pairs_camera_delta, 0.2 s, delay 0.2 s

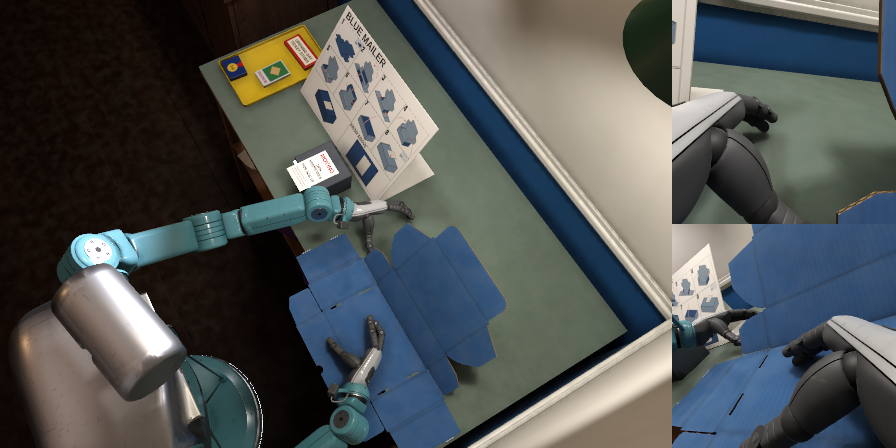R 37 260 1395, -43 -66 62, 89 -43 16, 96, tips 15 -9 124, 21 102 125, 4 102 125. L 145 29 1495, 56 74 38, -73 65 -21, 96, tips 16 24 116, 21 -117 117, 4 -118 118. Base. Camera 1407, 1 -39 -92

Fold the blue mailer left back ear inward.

R: position x=+0 y=+7 z=+14 rotation rx=-2.6 ry=-2.5 rz=+1.0 grip=-1 thumb thumb_x=+0 thumb_y=+0 thumb_z=+0 index index_x=+0 index_y=+0 index_z=+0 middle middle_x=-14 middle_y=+4 middle_z=-2 | L: position x=-13 y=+13 z=-14 rotation rx=-3.3 ry=+1.3 rz=-7.7 thumb thumb_x=-1 thumb_y=+0 thumb_z=+0 index index_x=+0 index_y=+0 index_z=+0 middle middle_x=+0 middle_y=+0 middle_z=+0
